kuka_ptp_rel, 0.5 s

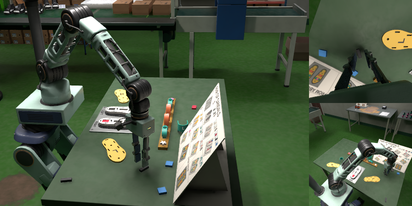R joints 39 40 5 92 -5 49 -82, 470 -307 868, -1 0 -100, -77 64 1, 31. Torso joints 328. Base. Camera 677 -1363 1616, -13 89 -43, 99 13 -3

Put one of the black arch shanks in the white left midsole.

PTP_REL {A1 -0.22, A2 1.03, A3 0.31, A4 -1.15, A5 -0.41, A6 -0.16, A7 -0.72}
